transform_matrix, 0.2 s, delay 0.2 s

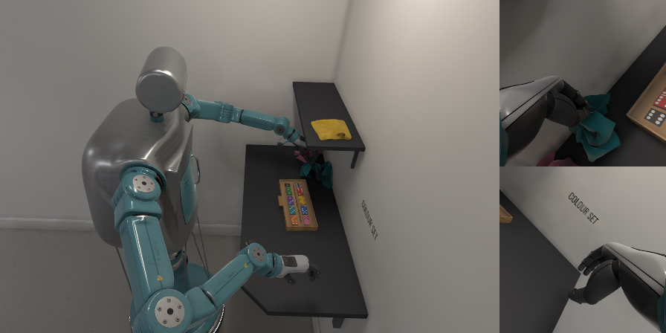R 514 -260 122, 33 6 -94, 93 16 34, 42, tips 15 18 124, 21 75 125, 4 75 125. L 630 373 95, 27 -7 -96, -93 23 -28, 0, tips 14 -47 121, 22 -52 125, 5 -51 124. Base. Camera 345 -793 961, 0 79 -61, 100 2 3
right matrix: -0.173 0.927 0.333 0.514 0.985 0.162 0.061 -0.260 0.003 0.338 -0.941 0.122; gripper: 0.042; thumb: 0.015 0.018 0.124; index: 0.021 0.075 0.125; middle: 0.004 0.075 0.125
left matrix: -0.238 -0.933 0.269 0.630 -0.971 0.229 -0.067 0.373 0.000 -0.277 -0.961 0.095; gripper: 0.000; thumb: 0.014 -0.047 0.121; index: 0.022 -0.052 0.125; middle: 0.005 -0.051 0.124
base: 0.000 0.000 0.000

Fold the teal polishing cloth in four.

right matrix: -0.173 0.927 0.333 0.514 0.985 0.162 0.060 -0.260 0.002 0.338 -0.941 0.122; index: 0.021 0.076 0.125
left matrix: -0.237 -0.914 0.329 0.600 -0.971 0.223 -0.082 0.385 0.002 -0.339 -0.941 0.138; thumb: 0.020 -0.076 0.103; index: 0.019 -0.028 0.111; middle: 0.005 -0.040 0.117
